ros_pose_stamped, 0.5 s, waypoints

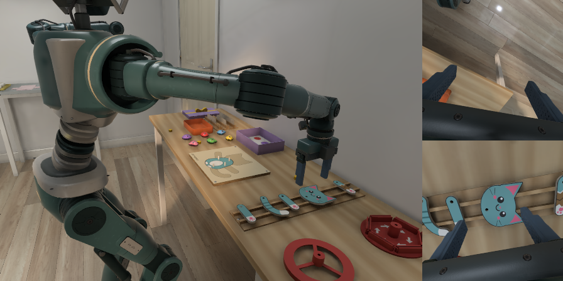R 456 -494 75, 0 1 -100, 97 -25 0, 86. L 309 460 267, 0 0 -100, 0 100 0, 110. Base. Camera -223 -841 469, 60 71 -37, 77 -64 1
right_pose: {position: {x: 0.4559, y: -0.4937, z: 0.0755}, orientation: {x: -0.789, y: -0.614, z: -0.004, w: 0.002}}
right_gripper: {position: 0.0860}
left_pose: {position: {x: 0.3086, y: 0.4600, z: 0.2672}, orientation: {x: 0.000, y: 1.000, z: 0.000, w: 0.000}}
left_gripper: {position: 0.1100}
base: {forward: 0.0000, left: 0.0000, turn_left: 0.000}

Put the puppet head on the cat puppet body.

right_pose: {position: {x: 0.4664, y: -0.5004, z: 0.0227}, orientation: {x: -0.805, y: -0.593, z: -0.005, w: -0.001}}
left_pose: {position: {x: 0.3086, y: 0.4601, z: 0.2671}, orientation: {x: 0.000, y: 1.000, z: 0.000, w: 0.000}}
base: {forward: -0.0002, left: -0.0001, turn_left: 0.000}
